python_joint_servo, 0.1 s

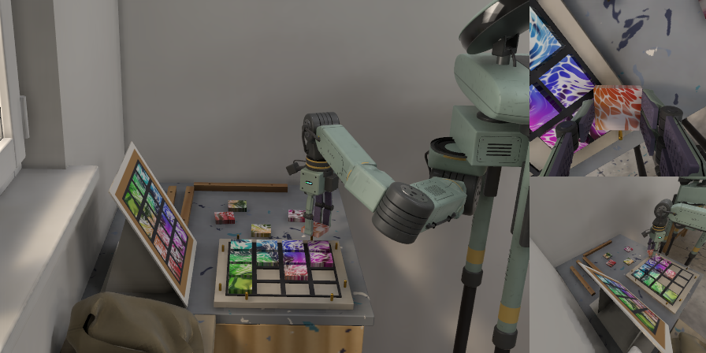R joints -64 100 69 134 68 97 -38, 542 -29 71, 0 -1 -100, -58 -81 1, 49. Torso joints 543. Base. Camera 707 1609 847, -2 -93 -37, -100 1 3
arm.servo_j([-1.119, 1.741, 1.205, 2.342, 1.188, 1.700, -0.662])
arm.gripper.move(0.049)
torso.move(0.543)
base.move(0.000, 0.000, 0.000)

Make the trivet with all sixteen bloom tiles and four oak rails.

arm.servo_j([-1.282, 1.730, 1.218, 2.300, 1.216, 1.721, -0.183])
arm.gripper.move(0.040)
